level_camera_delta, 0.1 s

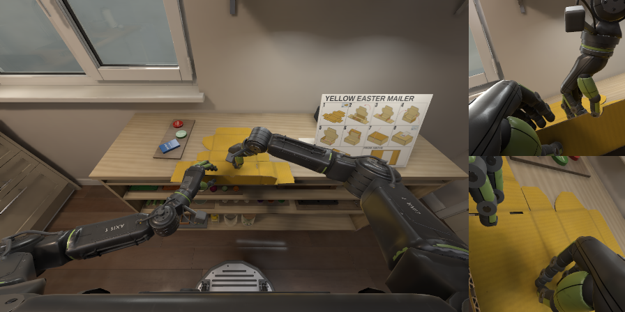R 14 531 411, 6 99 -8, -60 10 79, 15, tips 14 42 123, 21 51 125, 4 92 125, -12 64 122, -28 99 105. L -77 484 334, 48 66 57, -1 66 -75, 27, tips 15 -24 125, 21 -66 126, 4 -66 125, -12 -67 122, -28 -69 109. Base. Head 0 49. Camera 1403, 0 75 66, 100 0 0

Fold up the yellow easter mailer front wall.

R506517493496500497485t502502500i499498499m500498501r500500500l500499501 L500503527484500501483t501484496i500500499m500500500r500499500l500499500 B500500500
